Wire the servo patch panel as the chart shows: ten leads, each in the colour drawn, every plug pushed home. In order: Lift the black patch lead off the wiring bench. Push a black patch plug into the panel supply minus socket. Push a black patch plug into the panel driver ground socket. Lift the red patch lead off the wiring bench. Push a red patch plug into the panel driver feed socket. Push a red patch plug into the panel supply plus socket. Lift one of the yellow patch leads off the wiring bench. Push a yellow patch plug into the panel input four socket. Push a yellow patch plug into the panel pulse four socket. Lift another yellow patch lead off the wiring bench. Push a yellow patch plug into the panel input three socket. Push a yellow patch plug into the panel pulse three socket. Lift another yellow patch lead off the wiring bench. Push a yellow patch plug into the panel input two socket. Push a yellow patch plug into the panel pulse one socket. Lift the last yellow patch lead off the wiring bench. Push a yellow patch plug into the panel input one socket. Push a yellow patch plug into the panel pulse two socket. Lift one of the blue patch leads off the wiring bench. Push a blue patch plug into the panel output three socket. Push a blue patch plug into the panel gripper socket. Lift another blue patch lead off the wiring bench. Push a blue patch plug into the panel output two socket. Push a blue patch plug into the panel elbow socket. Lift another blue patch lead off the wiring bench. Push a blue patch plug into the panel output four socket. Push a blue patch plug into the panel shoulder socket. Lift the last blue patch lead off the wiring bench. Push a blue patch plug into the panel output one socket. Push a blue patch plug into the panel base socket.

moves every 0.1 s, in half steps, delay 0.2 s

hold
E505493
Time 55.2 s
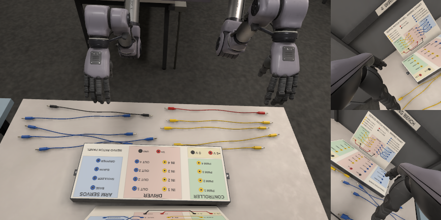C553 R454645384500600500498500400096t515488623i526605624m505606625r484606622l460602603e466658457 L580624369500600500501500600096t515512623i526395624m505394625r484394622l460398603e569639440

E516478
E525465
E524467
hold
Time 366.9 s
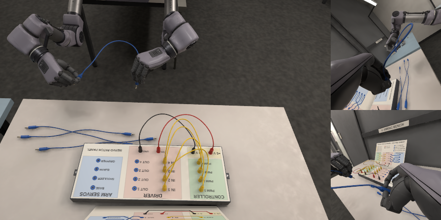C553 R426652399572568517526496404000t515535609i522555610m505545563r488543556l472540551e394664483 L479649401463589474583544534004t515462624i521442626m505444625r489449622l471448609e512666482

R530562504530504482500 L470436476480512502500t503484494
R532562502530504482500 L466428474478512502500
R536566502530504482500 L460424472476514502500t503482493
R538566502530504484500 L454422472474514502500t503480492i499515494
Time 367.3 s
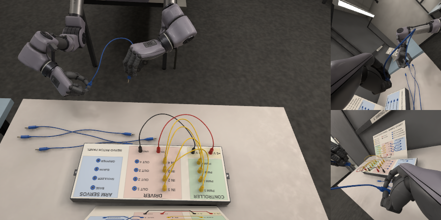C553 R433664401581551528525514404000t515535609i522555610m505545563r488543556l472540551e396668486 L473636397458584466584550520004t515463624i521442626m505444625r489449622l471448609e510659478

R542564502528506484500 L450422474474514502500t503478491i499517493m500506497
R546564504528506484500 L444422477476514502500t504477490
R546562506526504486500 L440426479478514500500i499518493
R548558508524504488500 L436432481478512502500
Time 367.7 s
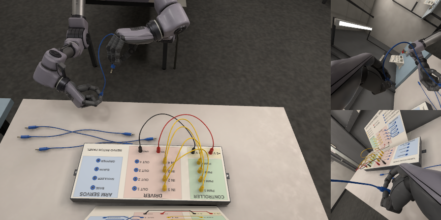C553 R442678401588532535525532408000t515535609i522555610m505545563r488543556l472540551e399670487 L462618391452576456585553500004t515462624i521442626m505444625r489449622l471448609e504646472

R544548508522504490500 L442446485482510502500
R536536508516504492500 L454462492488508500500
R522522504508502496500t503511495i499488492 L470476496492506500500
R510510502504500500500t501504498i500496497 L486490498t504482493i499517493m500506497
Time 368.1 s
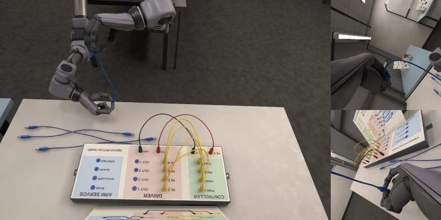C553 R452689403591517537526545415000t515535609i522555610m505545563r488543556l472540551e404671489 L449605387447569450584553485004t515461624i521441626m505444625r489449622l471448609e498632469

Rt500499500i500501500 Lt503486495i499515494m500504498
L500500500
Rt500499500i500501500
Rt500499500i500501500
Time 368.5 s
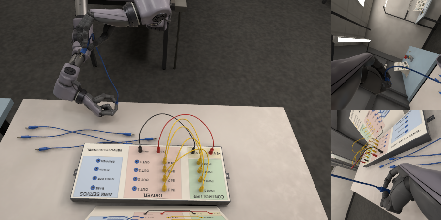C553 R454691403592515537526547416001t515534609i522556610m505545563r488543556l472540551e406671489 L446603386447568449583553482004t515462624i521442626m505444625r489449622l471448609e496629468

Rt500496500i500503500
Rt500493500i501509500m500499503r500499503l500499502
Rt500495499i500507499m500499507r500497506l500499504
Rt500499499m500498507r500497507l501498505
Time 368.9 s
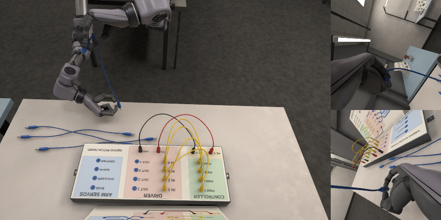C553 R454691403592515537526547416005t515531609i522558610m505545563r488543556l472540551e406671489 L446603386446568449583553482004t515463624i521442626m505444625r489449622l471448609e496629468

Rt500501500m500500506r500498506l500499505
R494500498m500500505r500500504l500499504
R488498496r500500503
R476496490
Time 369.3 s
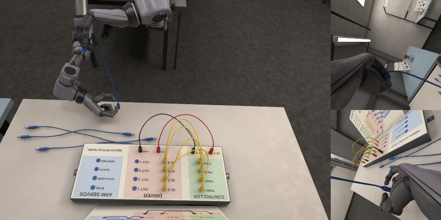C553 R454691403592515537526547416010t515528608i522564609m505543571r489540564l473538557e406671489 L446603386446568449583553482004t515463624i521442626m505444625r489449622l471448609e496629468

R466494486 L500502500
R460494484 L500506500
R460492484 L500508500
R464494486 L500514500
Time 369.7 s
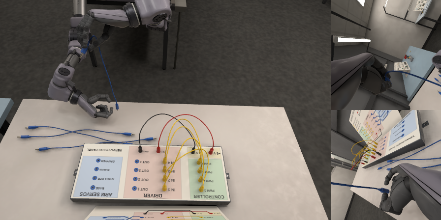C553 R448690401592515537526547416010t515529609i522564609m505543574r489540566l473537559e402669487 L446603386446568449583553482004t515463624i521442626m505444625r489449622l471448609e496629468

R472494488 L500518500
R478496490 L500524500
R482498492 L500526500
R486498494 L500526500
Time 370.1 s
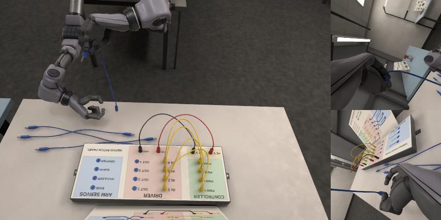C553 R442689398592515537526547416010t515529609i522564609m505543574r489540566l473537559e397665483 L446606386447568449583553482004t515463624i521442626m505444625r489449622l471448609e496631469

R492498496 L498522500
R496500498 L500518500
R496500498 L500510500
L500504500
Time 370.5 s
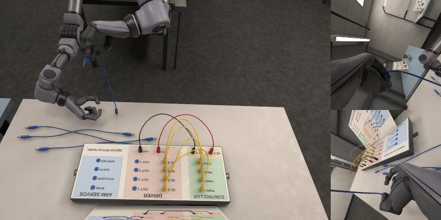C553 R438688397592515537526547416010t515529609i522564609m505543574r489540566l473537559e395662482 L446612386446568449583553482004t515463624i521442626m505444625r489449622l471448609e495635470

hold
hold
hold
Ri500500501
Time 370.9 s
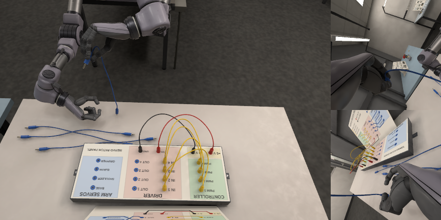C553 R438688397592515537526547416010t515529609i522564609m505543574r489540566l473537559e395662481 L446613386446568449583553482004t515463624i521442626m505444625r489449622l471448609e495636470

Rt500497504i500505507m500500506r500500502
Rt500486513i501518515m500505523r500499516l501498507
Rt500472515i503532514m500528543r500514542l500503530
Rt500467510i503533507m500551544r497544552l495528547
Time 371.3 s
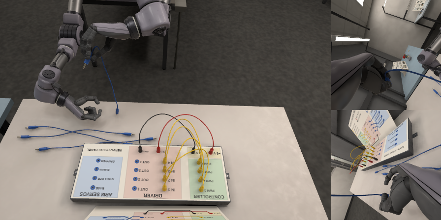C553 R438688397592515537526547416014t515527611i523568615m505543578r489540567l473537559e395662481 L446613386446568449583553482004t515463624i521442626m505444625r489449622l471448609e495636470

Rt500474502i502519500m500556526r496558537l488560536
Rm500532506r496551513l488560513
Rt500494498i500504499m500517499
Rr499512498l497513495
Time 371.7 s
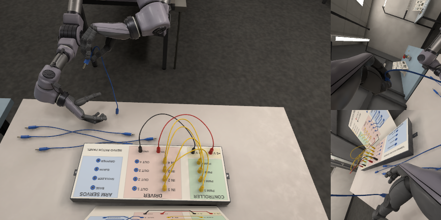C553 R438688397592515537526547416087t515493625i526602625m505590626r486578622l468564608e395662481 L446613386447568449583553482004t515463624i521442626m505444625r489449622l471448609e495636470

hold
Rm500501500
hold
hold
hold
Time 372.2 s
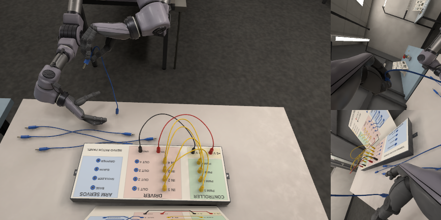C553 R438688397592515537526547416096t515488623i526606624m505606625r484606622l460602603e395662481 L446613386446568449583553482004t515463624i521442626m505444625r489449622l471448609e495636470

Li499515494m500503499
hold
hold
hold
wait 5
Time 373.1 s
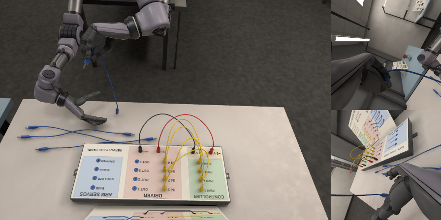C553 R438688397592515537526547416096t515488623i526606624m505606625r484606622l460602603e395662481 L446613386446568449583553482004t515463624i521442626m505444625r489449622l471448609e495636470

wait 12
R500500500496500500500t500506502i499495501m500499500r500499500l500499500
R498500500490498504500t500511502i499492501m500495500r500495500l501497502
R494502500484492508500t500513501i499490501m500492500r501492500l501495503
R492502498478488512500t500513500i499490500m500490500r501490500l501493503
R490502496472488516500t500511500i499490500m500490500r501490500l501493503 L500500498
R492502498470486516500t500510500i499489500m500489500r501489500l501494503 Lt502486495i499516493m500502499
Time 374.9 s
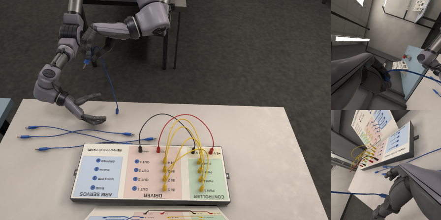C553 R437689397590521538527542413087t515498625i525598625m505602625r484601622l461599605e395661481 L446613386446568449583553482004t515463624i521442626m505444625r489449622l471448609e495636470

R492504500470486516500t500511500i499489500m500489500r501489500l501494501
R492504498470486518500t500511500i499489500m500489500r501489500l502493501
R492506496470484520500t500511500i499490500m500489500r501490500l502491500
R494506496470482520500t500509500i499490500m500489500r501490500l502491500 L500502500
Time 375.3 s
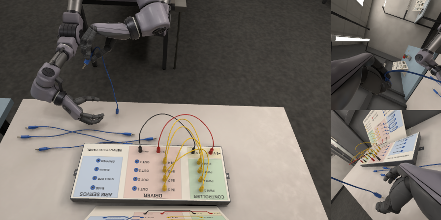C553 R435690396582540540532526409060t515511624i524584625m505588625r486587622l463588609e396660480 L446613386446568449583553482005t514463624i521443625m505444625r489449622l471448609e495636470

R494506496472482520500t500502500i500495500m500489500r501490500l502490500 Lt504484494i499514494
R496506498474484520500t500502500i500496500m500495500r500495500l501495500
R498506496474484520500t500499500i500499500m500501500r500496500l501495500
R500508496476482522500t501506499i500496500m500500499
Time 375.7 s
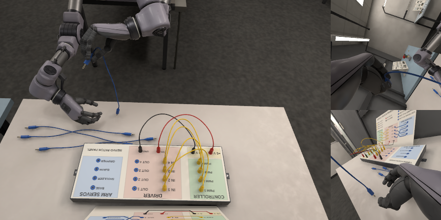C553 R433692396569561539541511409036t515522624i523572625m505574625r487574622l466576609e397658479 L446613386447568449583553482005t514464624i521443625m505444625r489449622l471448609e495637470

R502506496476482524500t500501500i500499500m500498500r500499500l500499500
R504506496476482524500t500502500i500498500m500499500l500499500
R510506498478482526500t500508499i500496499m500497500
R516504496480484528500t500499500i500501500m500498500 Lt504483494i499515494
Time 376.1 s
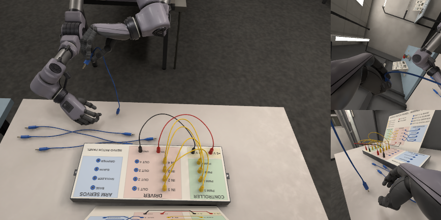C553 R432694395553578534551502414031t515525624i522569625m505572625r487571622l467572609e400657479 L446613386447568449583553482005t514464624i521443625m505444625r489449622l471448609e495637470

R526500496484486530500t500498500 Lt504482494
R534496500486490532500 Lm500503499
R544502508492500522500 Lt505481493i499516493
R552512516500506512500
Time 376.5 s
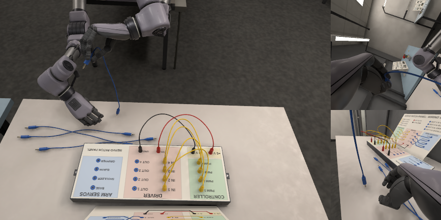C553 R435696393531591526561502421029t515525624i522569625m505570625r487571622l467571609e408656479 L446613386447568449583553482005t514463624i521443625m505444625r489449622l471448609e495637470

R550516520504508506500
R544512520502506502500 L500500500
R536510520
R530508520
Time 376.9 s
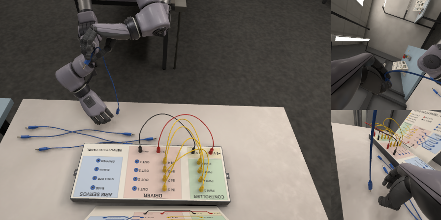C553 R445697396520595524559508420031t515524624i523570625m505570625r487571622l467571609e418659482 L446613386447568449583553482004t515463624i521443625m505445625r489449622l471448609e495637470

R522506516
R512502510
R506500506
R502500502
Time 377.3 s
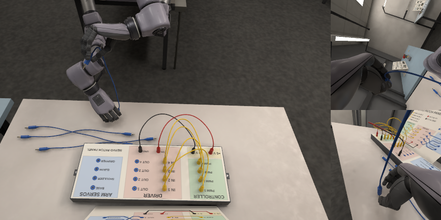C553 R451699400520595524558508419031t515524624i523570625m505570625r487571622l467571609e423663486 L446613386447568449583553482004t515463624i521443625m505445625r489449622l471448609e495637470

hold
hold
hold
R504498504r500498500l500498500
R510498506t500505500i500497500m500499500r501494500l501494500
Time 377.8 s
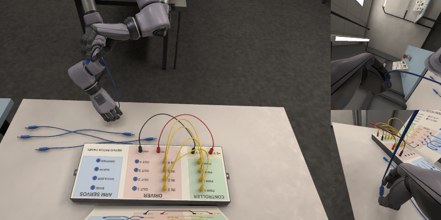C553 R452699401520595524558508419031t515524624i523570625m505570625r487571622l467571609e424663487 L446613386446568449583553482004t515463624i521443625m505445625r489449622l471448609e495637470

Rt500501500i500499500r500499500l500499500
Rt500503500i500496500m500496500r500497500l501497500
Rt500503500i500495500m500496500r500495500l501496500
R500500500m500495500r500495500l501495500
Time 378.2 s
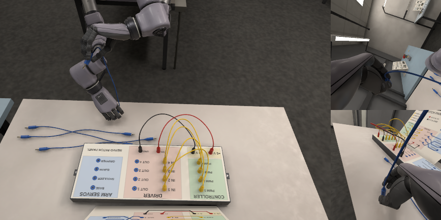C553 R454699401520595524558508419027t515526624i522568625m505569625r487568622l467568609e425663488 L446613386447568449583553482004t515463624i521443625m505445625r489449622l471448609e495637470

Rt500504500i500495500m500495500r500495500l501495500
Rt500503500i500495500m500495500r500495500l501495500
Rt500503500i500495500m500495500r500495500l501495500
Rt500503500i499495500m500495500r500495500l501494500
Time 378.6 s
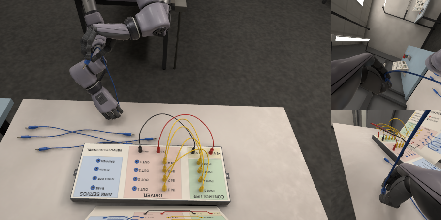C553 R454699401520595524558508419017t515530624i522562625m505563625r488562622l469562609e425663488 L446613386447568449583553482004t515463624i521443625m505445625r489449622l471448609e495637470

Rt500504500i499495500m500495500r500495500l501494500
Rt500504500i499494500m500495500r500495500l501494500
Rt500499500i500499499m500495500r500495500
Rm500495500
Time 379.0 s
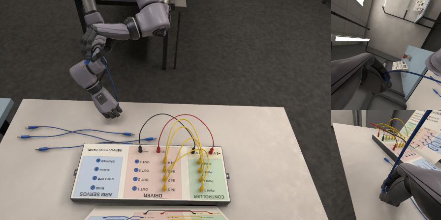C553 R454699401520595524558508419009t515533624i521558626m505557625r488556622l470556610e425663488 L446613386446568449583553482004t515463624i521443625m505445625r489449622l471448609e495637470

Rt501509497i499494498m500499499r500496500l501497500
Rt502520494i499489497m500498498
Rt502521493i499488496
Rt502518494i499487495m500496497
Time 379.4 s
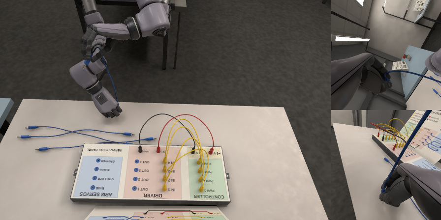C553 R454699401520595524558508419006t515533624i521556626m505554625r489550622l471551610e425663488 L446613386446568449583553482004t515463624i521443625m505445625r489449622l471448609e495637470

R502492500502500500500m500494497 L504506500504498498500
R502482502t504517494i499486495 L508514498508494498500
R502466502 L516526496514490496500
R500452502502500500500 L522534496520488494500t503482494
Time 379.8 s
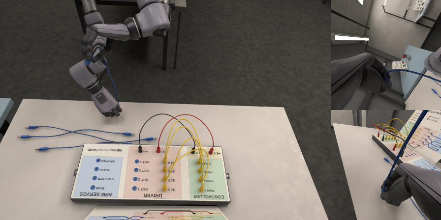C553 R454698402520595525558509419005t513536624i521556626m505555625r489549622l471550610e425663487 L447614386448569450584552485004t515463624i521443625m505445625r489449622l471448609e495637470

R498442498498500500500t504519493i499485494 L528540496524484494500
R494436490494500500500 L530544496526482492500t503481493i499517493
R490436486490498498500t504520493 L530544498524482492500
R484434482488496498500 L532544498526480494500
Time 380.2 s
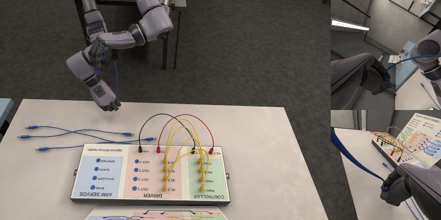C553 R453687401520595524558508419005t514535624i521556626m505555625r489549622l471550610e426661486 L452622385456578457587550502004t514464624i521443625m505445625r489449622l471448609e496639471

R476436482486494498500i499484493 L532542500526478494500
R472436480484492498500t505521492m500493496 L532540500524478494500
R466436480482490498500 L532540502524478494500
R460434478480488498500t505522492i499483493 L532538502524478494500
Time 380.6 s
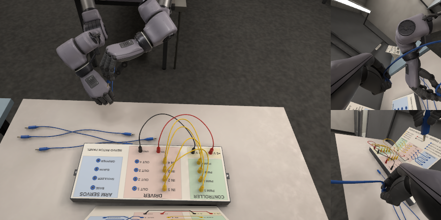C553 R449673397521597515561499421005t514536624i521556626m505555625r489549622l471550610e424657483 L460632386466588467587543524004t514463624i521443625m505445625r489449622l471448609e496643472

R454432476476486500500t505522491 L532538502524478494500
R450432478474484500500t505523491 L530536504522478494500t505481493
R452436480476484500500i499482492 L528532506520480496500
R456444484478486502500m500492496 L524528504516482496500
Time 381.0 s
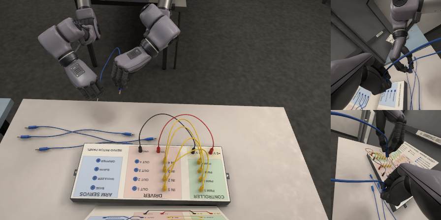C553 R440658392520598500568486428005t514536624i521556626m505555625r489549622l471550610e417653479 L467641386474594478583533545004t514463624i521443625m505445625r489449622l471448609e497646473

R468460490482490502500 L518520502512486496500
R480478494490494500500 L510510502506492498500
R492490498496496500500 L504504502
hold
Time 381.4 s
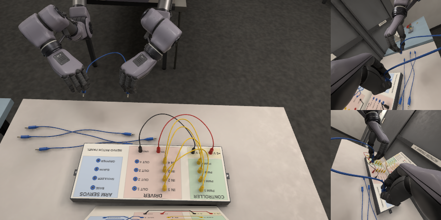C553 R432648389520597487575477438005t514536624i521556626m505555625r489549622l471550610e410649476 L472646387479597486577525559004t515463624i521443625m505445625r489449622l471448609e498649474

Lt505480492
Lt505479492
L500500500502500500500i499518492
Rt506523491
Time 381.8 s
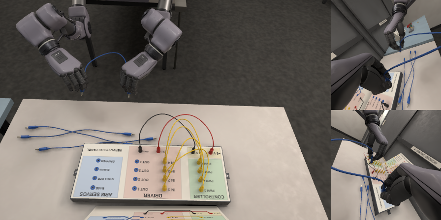C553 R431647388520597487576476439005t514536624i521556626m505555625r489549622l471550610e408648475 L472647388479597486577525559004t515463624i521443626m505445625r489449622l471448609e498649474

Lt504478491m500503498 B504500500
Li498519491 B513500500
B526500500
B539499500
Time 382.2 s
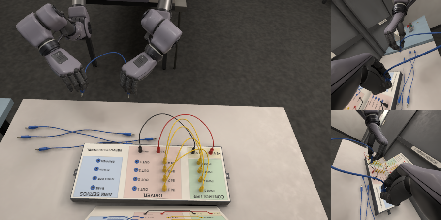C553 R431647388520597487576476439005t514536624i521556626m505555625r489549622l471550610e409648475 L472647387479597487577524559004t515463624i521443626m505445625r489449622l471448609e498649473

R500496492 B549499500
B556499500
B561499500
L500498498 B561498500
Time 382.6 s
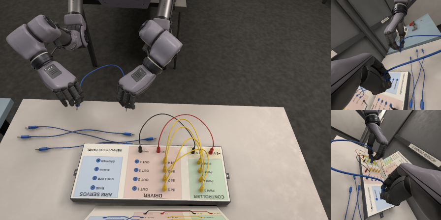C553 R430647369520597486575476439005t514536624i521556626m505555625r489549622l471550610e408648459 L471647368479597487577525559004t514463624i521443625m505444625r489449622l471448609e497649458

B558498500
B552499499
B542499499
B530499500
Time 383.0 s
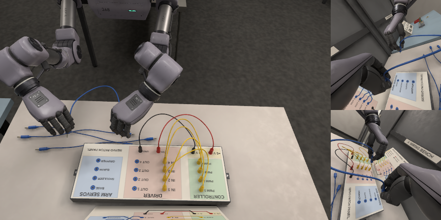C553 R429647342520597486576476439005t514536624i521556626m505555625r489549622l471550610e407648433 L470646341479597487577525559004t514463624i521443625m505444625r489449622l471448609e496649431

Rt506523491i498481491m500493496 B518500500
hold
hold
hold
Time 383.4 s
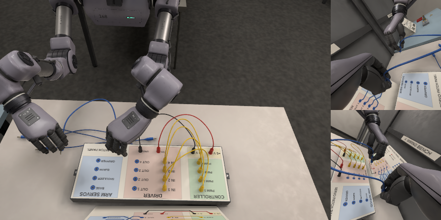C553 R428646330520597487575476439005t515535624i521556626m505555625r489549622l471550610e406648418 L469646329479597487577524559004t514463624i521443625m505444625r489449622l471448609e495649416

hold
hold
hold
Lt506478492
